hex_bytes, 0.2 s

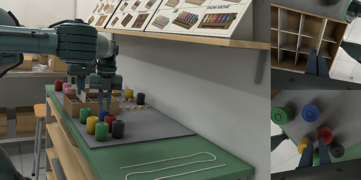R -87 273 863, 0 100 0, 99 0 12, 13. L -213 269 1060, -1 100 0, -89 -1 -45, 1. Base. Camera 369, 2 22 97, 100 -9 0

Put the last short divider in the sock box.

800800800800800800E0F8007FE82A7F8808800FEE800800800
